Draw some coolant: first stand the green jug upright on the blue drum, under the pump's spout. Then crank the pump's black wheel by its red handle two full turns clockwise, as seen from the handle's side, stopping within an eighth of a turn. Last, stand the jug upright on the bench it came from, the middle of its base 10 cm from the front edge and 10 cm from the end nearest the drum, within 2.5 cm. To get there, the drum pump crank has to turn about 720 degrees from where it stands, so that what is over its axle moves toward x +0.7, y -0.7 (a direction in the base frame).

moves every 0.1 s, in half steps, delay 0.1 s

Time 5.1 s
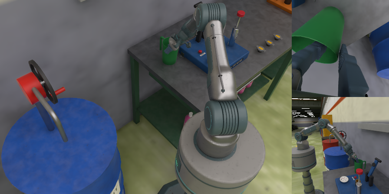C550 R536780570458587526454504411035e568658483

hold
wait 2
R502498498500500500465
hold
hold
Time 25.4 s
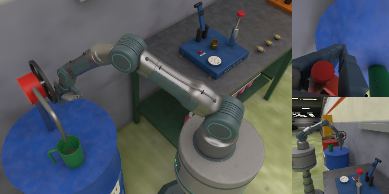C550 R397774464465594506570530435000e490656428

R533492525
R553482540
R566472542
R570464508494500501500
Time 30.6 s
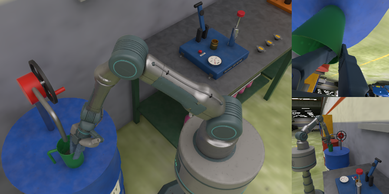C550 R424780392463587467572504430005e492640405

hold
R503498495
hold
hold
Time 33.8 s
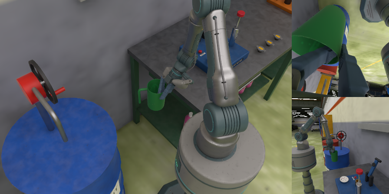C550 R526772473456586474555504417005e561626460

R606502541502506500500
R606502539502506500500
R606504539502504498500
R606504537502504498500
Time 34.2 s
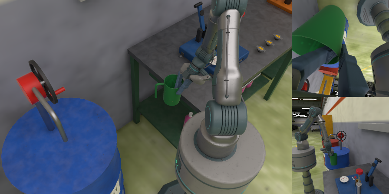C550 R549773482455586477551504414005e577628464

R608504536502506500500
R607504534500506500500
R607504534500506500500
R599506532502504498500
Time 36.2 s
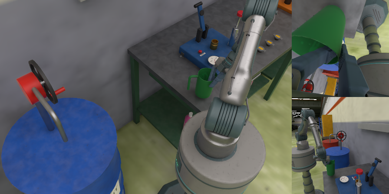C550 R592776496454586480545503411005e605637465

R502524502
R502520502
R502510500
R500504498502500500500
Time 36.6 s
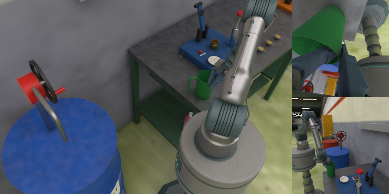C550 R592780497453586480545504411005e606641468

hold
hold
R500504498498500500534
hold
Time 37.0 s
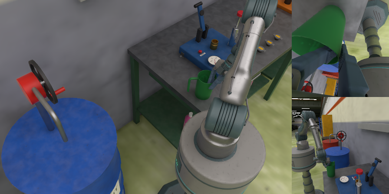C550 R592781497454587481545504411005e606641468

hold
hold
R498496498
hold
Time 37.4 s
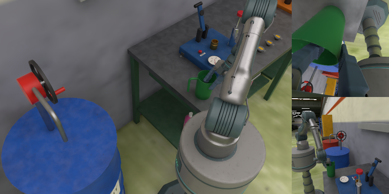C550 R593781497454586480545504411040e606642468

hold
R499498496
R501496496
R510482496
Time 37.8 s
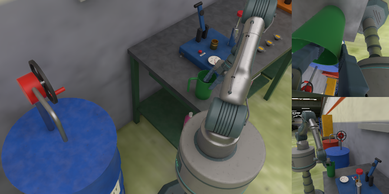C550 R593781497453586480545504411040e606642468

R518468501
R527450505
R532434509
R532416511
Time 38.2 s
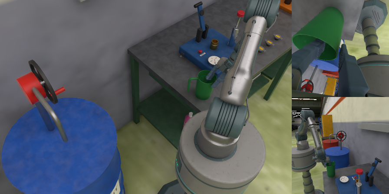C550 R595777497453586480545504411040e607638465

R528404509
R519404507
R513414504500500500500
R506436501
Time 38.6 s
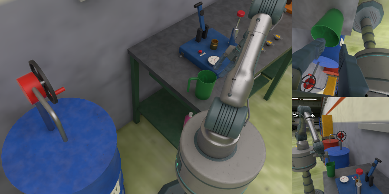C550 R602757500454586481545504411040e606628456

R504456499
R500478500
hold
R498498498
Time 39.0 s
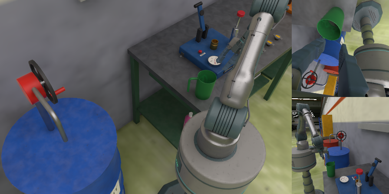C550 R604747500454586481545504411040e605623452

hold
hold
hold
hold
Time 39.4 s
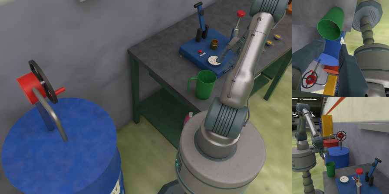C550 R604747500454586480545504411040e605624452

hold
hold
hold
hold
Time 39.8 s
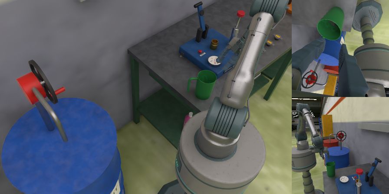C550 R604747500453586480545504411040e605624452

hold
hold
hold
hold
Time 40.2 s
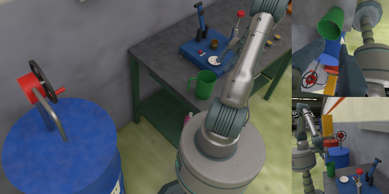C550 R604747500453586480545504411040e605624452

hold
hold
hold
hold
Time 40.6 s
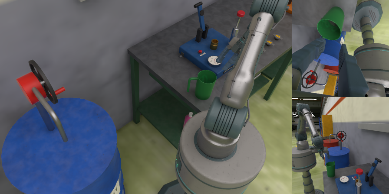C550 R604747500453586480545504411040e605624452

done
